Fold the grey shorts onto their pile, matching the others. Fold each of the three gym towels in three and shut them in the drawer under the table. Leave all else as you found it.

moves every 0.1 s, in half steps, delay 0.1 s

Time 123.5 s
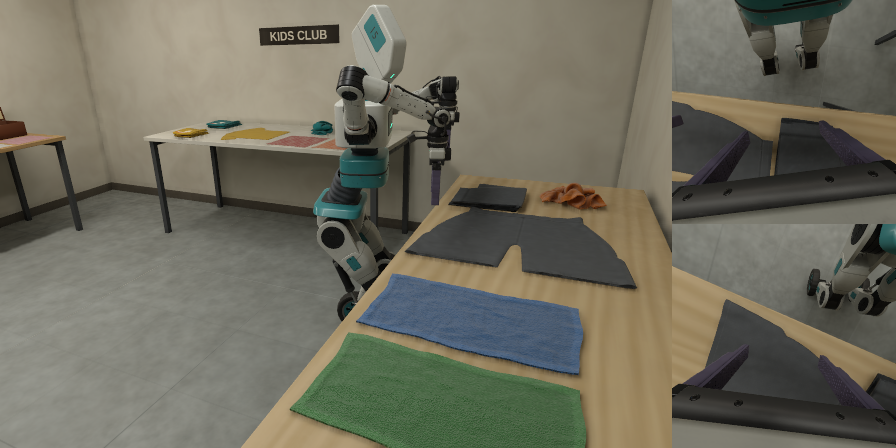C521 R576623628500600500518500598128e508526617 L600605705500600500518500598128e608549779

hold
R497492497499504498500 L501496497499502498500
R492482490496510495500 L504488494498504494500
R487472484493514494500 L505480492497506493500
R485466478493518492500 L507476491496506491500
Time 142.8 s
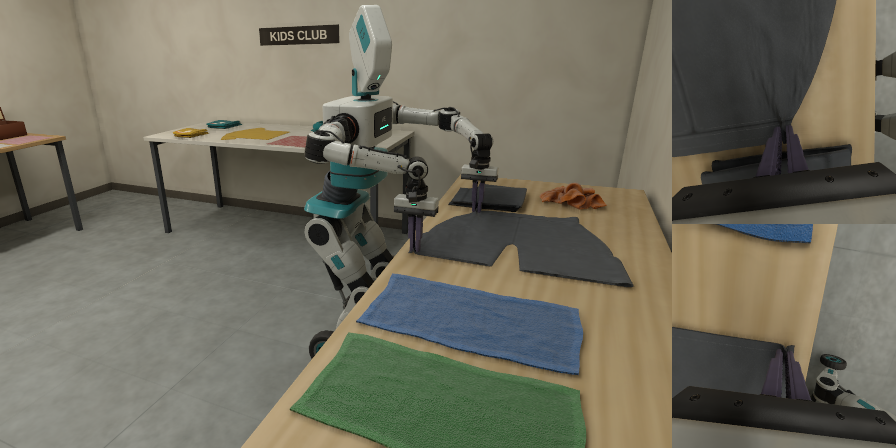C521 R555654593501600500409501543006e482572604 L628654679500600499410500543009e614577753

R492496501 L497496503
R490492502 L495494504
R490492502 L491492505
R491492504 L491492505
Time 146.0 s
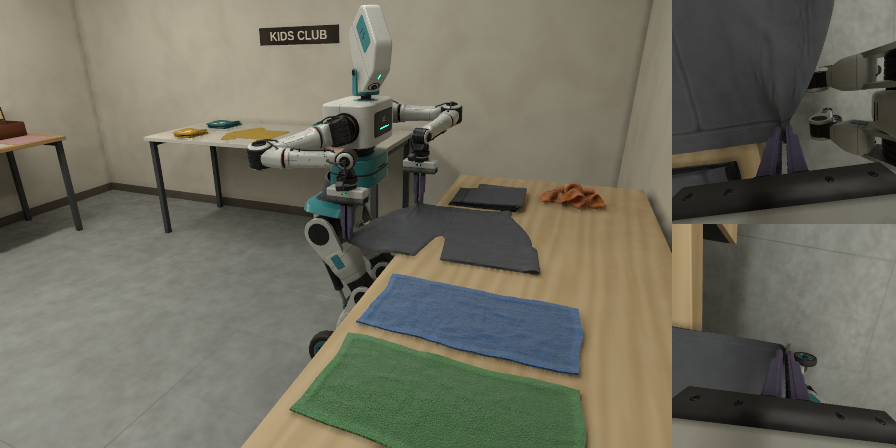C521 R501651615499600500410499543006e431584638 L575651701500600500410500543008e618573761

hold
hold
L500500500
hold
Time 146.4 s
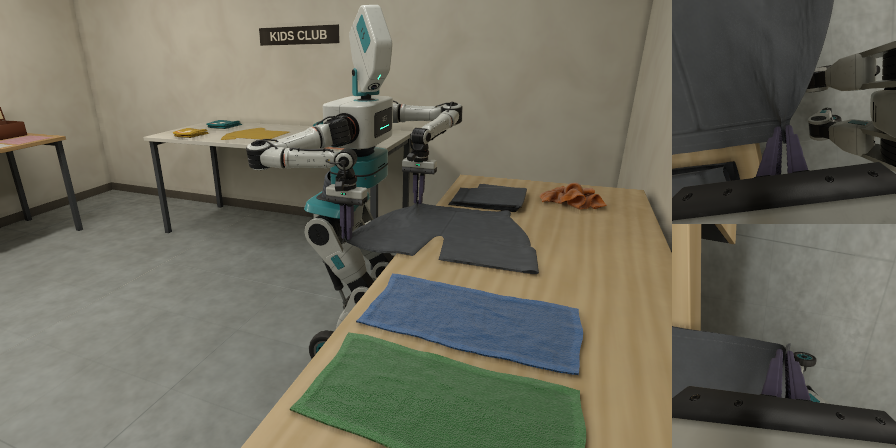C521 R501651615499600500410499543006e430584638 L574651701499600500410499543008e618573761

hold
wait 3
R502486499499500498500 L500494500
R506472498499500496500 L502488499501500497500
R507462497497500497500e502508499 L502484499500500496500
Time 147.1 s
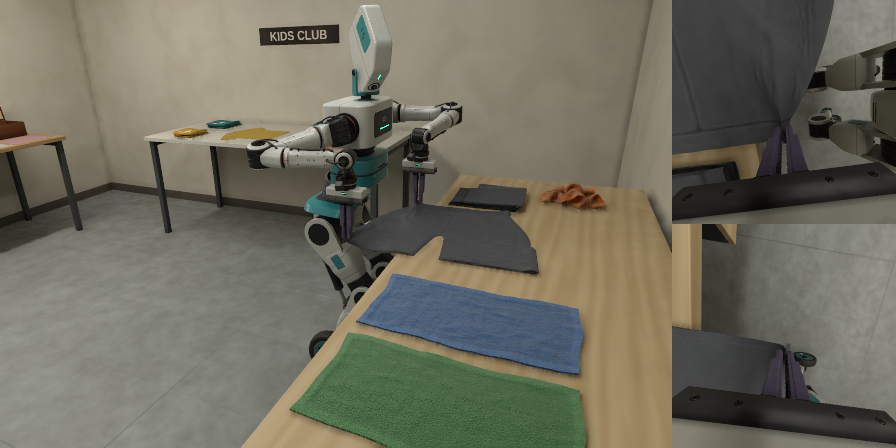C521 R501649614500600500410500543006e430584639 L574651701500600500410500543008e618572761

R509456495495500498500e503512497 L504484499499500496500
R512450493495500498500 L504482499
R516446492495500498500e510486481 L506478500499500496500
R522444489494500496500e513476478 L507476497
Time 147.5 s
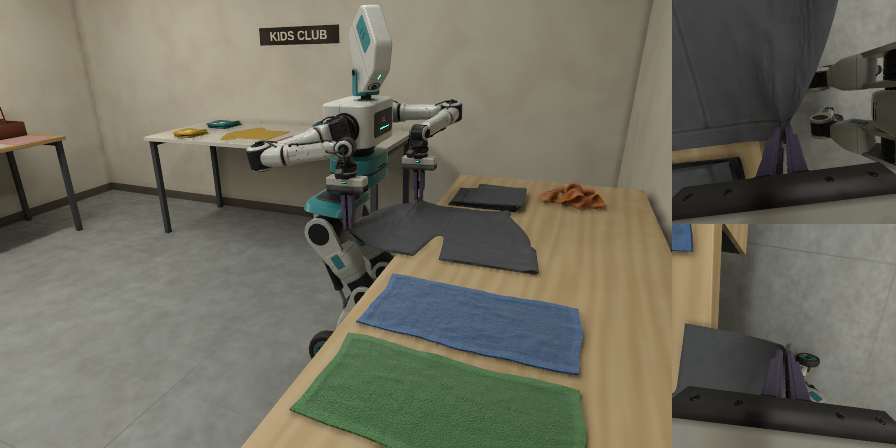C521 R503641613502600496410503543006e431585638 L575647700502600499410502543008e618570761

R524440489494500496500e511470479 L509474496499500496500
R527438487492500495500e515470477 L511472496499500496500
R531440486492500495500e520470473 L511474496
R534440483492500495500e523474470 L513474495499500498500
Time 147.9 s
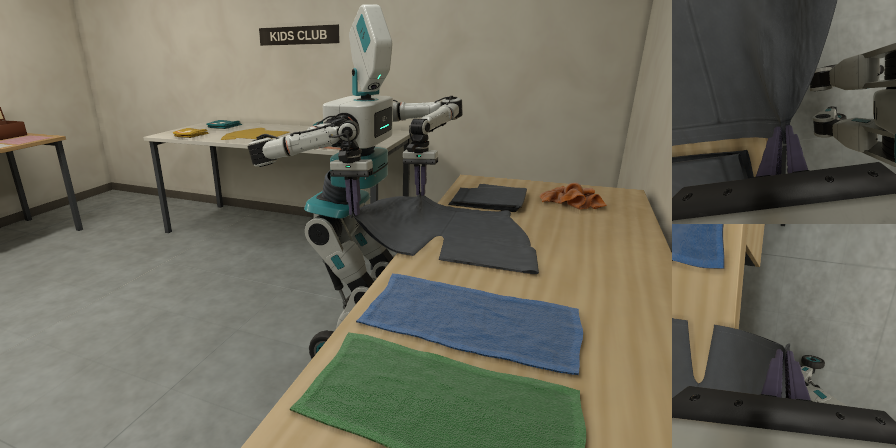C521 R508627611505599491410509542006e434579633 L577642700505600498410505543008e618566761

R538442481492500495500e531482464 L515470494
R540446482492498495500e534494461 L515470494499500498500
R543448479491498493500 L517472493
R547450477491500493500 L519472493499500498500
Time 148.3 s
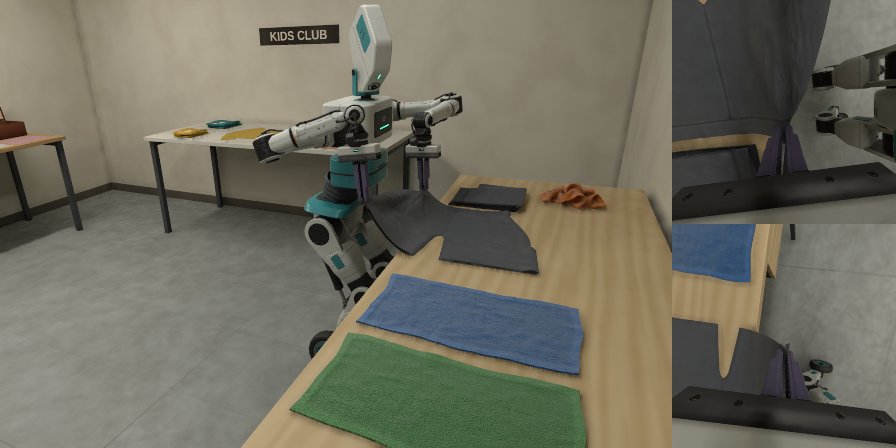C521 R516615607509598485410515541006e440575625 L580636698506600497410507543008e618563762

R551452476491500493500 L518472491
R553458475492498495500 L520474490
R553462475492498495500 L521476492
R550466474492500495500 L522478491499500498500
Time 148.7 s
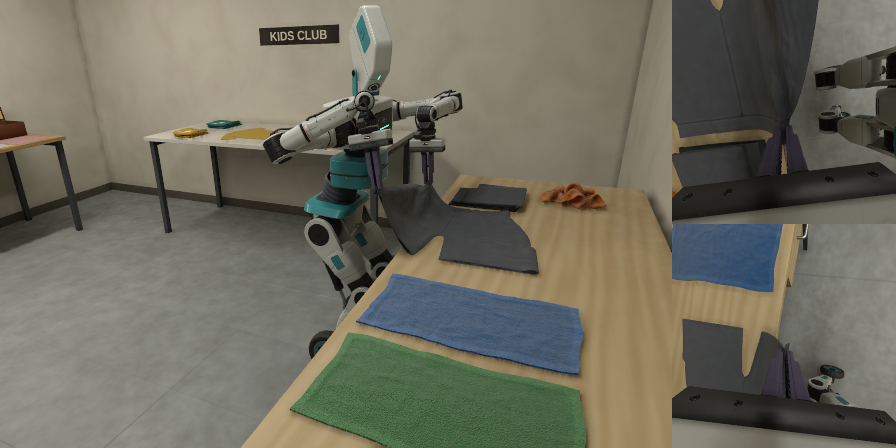C521 R529603602515597479411522539006e454573615 L585629696507600497410507543008e618560764

R549470477493500494500 L520480490
R545474478493498494500 L518482491
R541478480493498494500 L517484493
R536482482493500494500 L515486494
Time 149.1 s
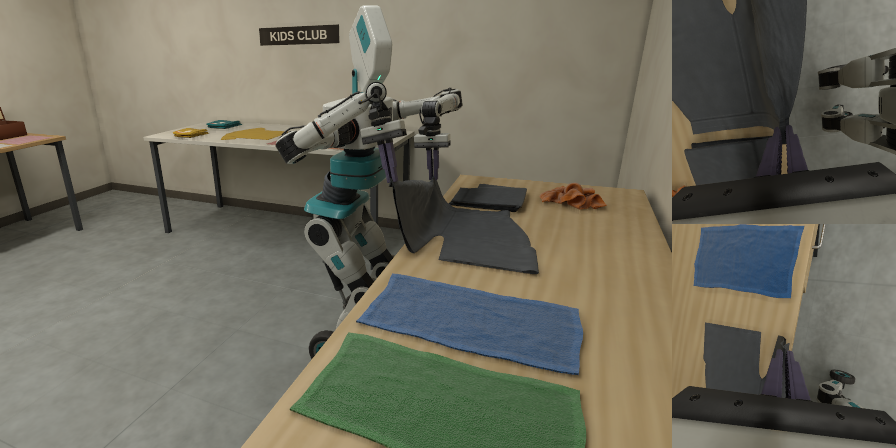C521 R539597597518595475411527537006e463572610 L589625694508600496410508543008e617559764

R529486487494500496500 L511490496
R516492492 L506494498
R506498498 L502498499
hold
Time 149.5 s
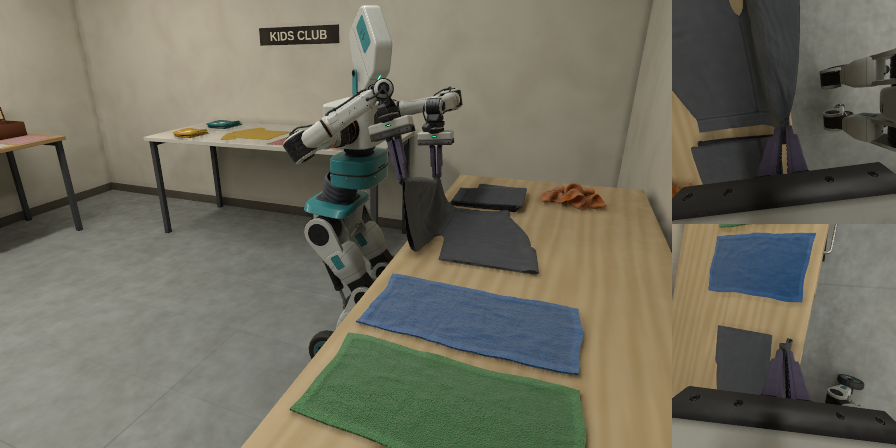C521 R544595594520594472412530536006e467571608 L591623693507600496410508542008e617558764

hold
hold
hold
B502500500
B510500500
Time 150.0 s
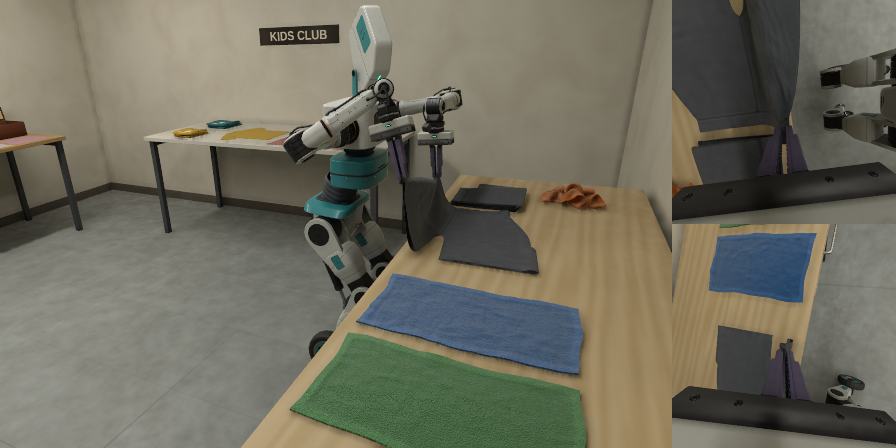C521 R544595594521594472412530536006e467571608 L591623693508600496410508542008e617558764

B524500500
B539500500
B551500500
B557500500
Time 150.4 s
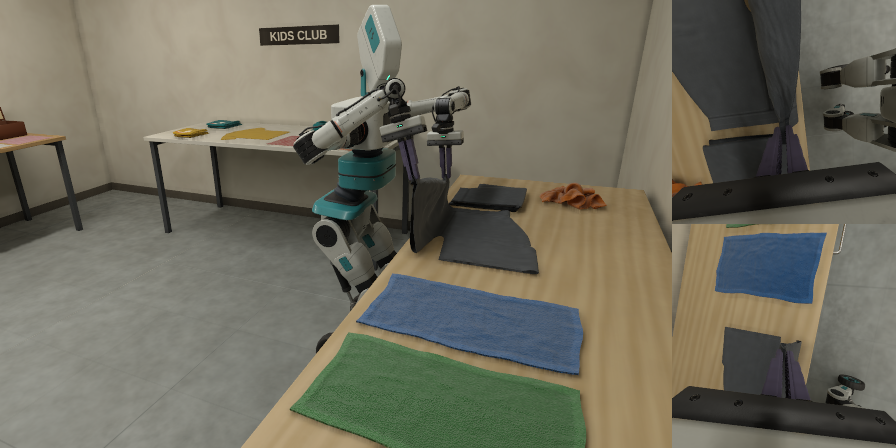C521 R558595588521594472412530536006e480571602 L605623687508600496410509542008e631558757

B558500500
B555500500
B548500500
B536500500
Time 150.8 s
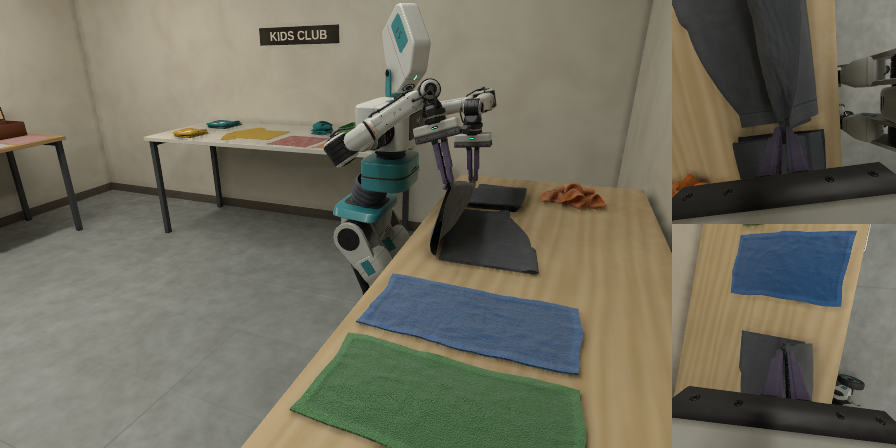C521 R580595577520594472412530536006e502571592 L627623676507600496410508542008e653558747

B521500499
hold
hold
hold
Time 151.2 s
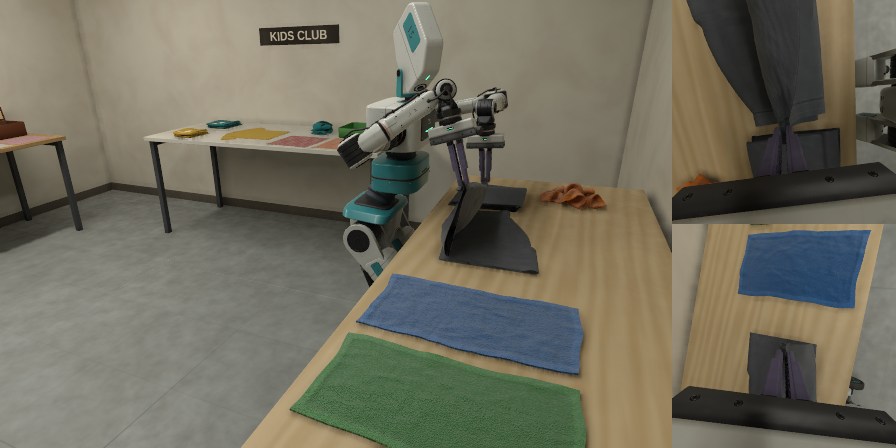C521 R584595575520594472412530536006e507571589 L631623674507600496410508543008e658558745

hold
hold
hold
hold
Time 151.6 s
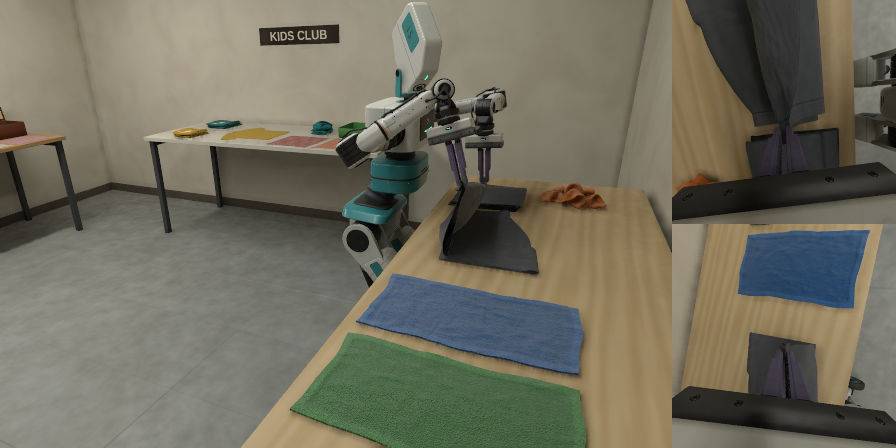C521 R584595575520594472412530536006e507571589 L631623674508600496410508543008e658558745

R500500500
hold
hold
hold
